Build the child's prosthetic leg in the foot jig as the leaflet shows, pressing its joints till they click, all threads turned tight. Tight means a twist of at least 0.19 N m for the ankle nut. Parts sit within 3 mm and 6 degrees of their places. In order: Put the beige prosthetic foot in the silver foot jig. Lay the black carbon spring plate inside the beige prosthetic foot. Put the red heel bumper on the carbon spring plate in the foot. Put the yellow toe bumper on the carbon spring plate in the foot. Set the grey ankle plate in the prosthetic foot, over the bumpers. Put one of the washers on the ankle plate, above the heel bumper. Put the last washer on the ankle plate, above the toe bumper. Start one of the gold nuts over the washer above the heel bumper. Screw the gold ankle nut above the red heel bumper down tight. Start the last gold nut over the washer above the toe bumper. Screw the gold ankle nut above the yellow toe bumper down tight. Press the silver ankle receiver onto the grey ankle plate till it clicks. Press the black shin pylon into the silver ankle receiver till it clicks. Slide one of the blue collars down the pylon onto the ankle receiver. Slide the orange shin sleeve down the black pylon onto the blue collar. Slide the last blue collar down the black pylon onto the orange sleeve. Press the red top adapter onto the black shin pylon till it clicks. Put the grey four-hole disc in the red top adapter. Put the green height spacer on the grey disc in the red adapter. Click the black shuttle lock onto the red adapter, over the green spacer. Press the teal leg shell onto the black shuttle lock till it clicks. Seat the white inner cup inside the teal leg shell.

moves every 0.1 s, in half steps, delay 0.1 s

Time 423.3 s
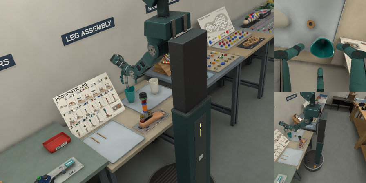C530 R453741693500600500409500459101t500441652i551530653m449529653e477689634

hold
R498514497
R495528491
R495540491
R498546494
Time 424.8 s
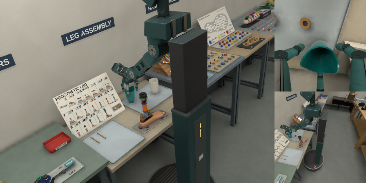C530 R453759691500600500409500459095t500445652i549528653m451528653e477689633

Rt500510500i490494500m510494500
Rt500511500i490494500m510494500
Rt500501500i498499500m502499500
Rt500507499i491495498m510494498
Rt500514496i482489495m520488494
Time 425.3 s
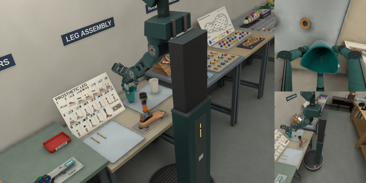C530 R453758691500600500409500459075t500455653i540523653m460523653e477689633

Rt500519495i476486493m526485492
Ri477487493m524486492
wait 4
R501498502
hold
hold
R500498500
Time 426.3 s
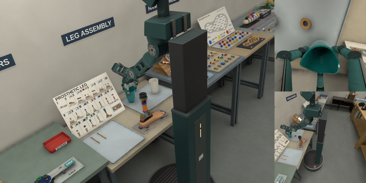C530 R453758691500600500409500459073t500456652i539522652m461523652e477689633

hold
R500496500
R500482500
R499466496500498500500
R496450485500488500500
R492438473500474500500
R488424461500460500500
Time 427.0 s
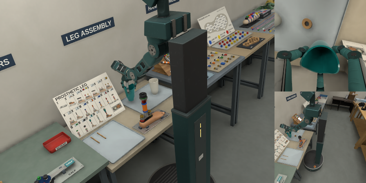C530 R452750690500600500412500453073t500456652i539522652m461523652e479694629

R484412449500450500500
R481406446500446500500
R477404447500444500500
R470402452500442500500
R466404456500442500500
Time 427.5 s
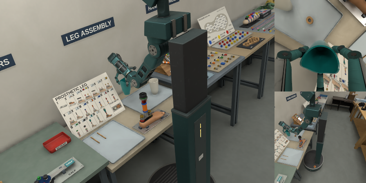C530 R447725676500600501444501417072t500456652i539522652m461522652e478699620

R459404461504444502500m522486493
R451404467505444504500
R444408473504442502500
R434414480501440502500
R427424491499442498500i478486493m522486493
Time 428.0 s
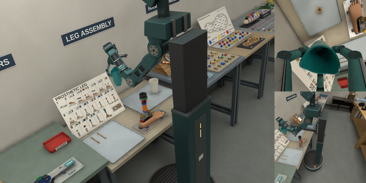C530 R433699667497600504496504400072t500456652i539522652m462522652e467691621

R423436499496446495500i478486493m522486493
R431450505496456495500i478486493m522486493
R442464507498466497500i478486493m522486493
R459476506497476500500i478486493m522486493
R476486506498486501500i478486493m522486493
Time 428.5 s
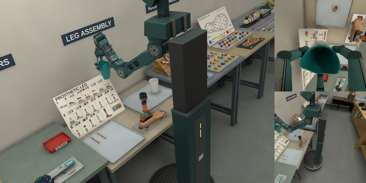C530 R415685667500600500538500408072t500456652i539522652m462522652e457677626

R491494505i478486493m522486493
R498498501i478486493m522486494
Ri478486493m522486494
Ri478486493m521486494
Ri478486493m521486493
Ri478486493m521486493
Ri478486493m521486493
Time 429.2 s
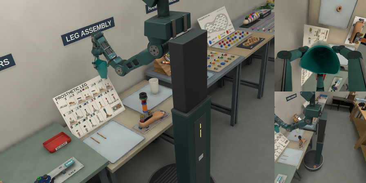C530 R413684667500600500542500409072t500456652i539522652m462522652e456676626

R502500499i478485493m521486494
Ri478485493m521486494
Ri478485493m521486494
Ri478485493m521485494
Ri479485493m521485494
Ri479485493m521485494 B497500500
Ri479485493m521485494 B490500500
Ri479485493m521485494 B480500500
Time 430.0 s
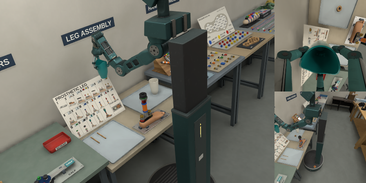C530 R413685667500600500542500409072t500456652i539522652m462522652e458676625

Ri479485493m521485494 B470500500
Rt500518495i479485493m521485494 B460500500
Ri479485493m521485494 B452500500
Ri479485493m521485493 B445500500
Ri479485493m521485494 B439500500
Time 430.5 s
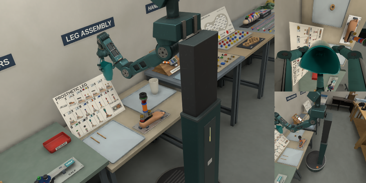C530 R428684652500600500542500409072t500456652i539522652m462522652e474676608

Ri479485493m521485494 B436500500
Ri479484493m521485494 B434500500
Ri479484493m521485494 B433500500
Ri479484493m521485494 B435500499
Ri479484493m521485494 B438500499
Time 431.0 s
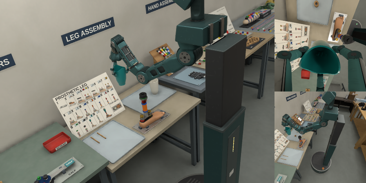C530 R454684627500600500542500409072t500456652i539522652m462522652e500676583

Ri479484493m521485494 B443500500
Ri479484493m521485494 B449500500
Ri479484493m521485494 B457500500
Ri479484493m521485494 B465500500
Ri479484493m521485494 B475500500
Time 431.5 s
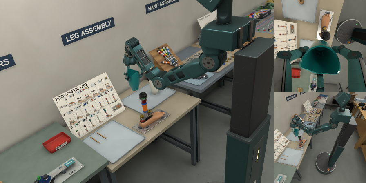C530 R475684607500600500541500409072t500456652i539522652m462522652e519676564

Ri479484493m521485494 B485500500
Ri479484493m521485494
Ri479484493m521485494
Ri479484493m521485494
Ri479484493m521485494
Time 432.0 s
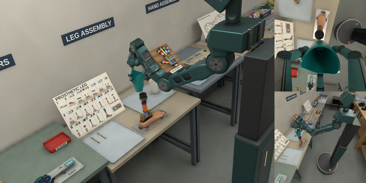C530 R478684603500600500541500409072t500456652i539522652m462522652e521676562

Ri479484493m521485494
Ri479484493m521485494
Ri479484493m521485494
Ri479483493m521485494
Ri479483493m521485494
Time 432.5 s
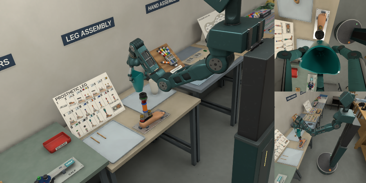C530 R478684603500600500541500409072t500456652i539522652m462522652e521676562

Ri479483493m521484494
R502502499i479483493m521484494
R500512500i479483493m521484494
R498520501i480483493m521484494
R498522504i480483493m521484494
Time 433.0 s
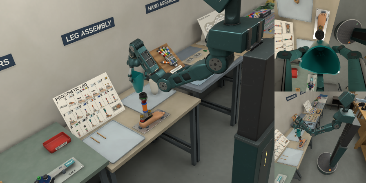C530 R478686603500600500541500409072t500456652i539522652m462522652e522677561

R498518504i480483493m521484494
Ri480483493m521484494
R502500499i480483493m521484494
Ri480483493m521484494
Ri480483493m521484494
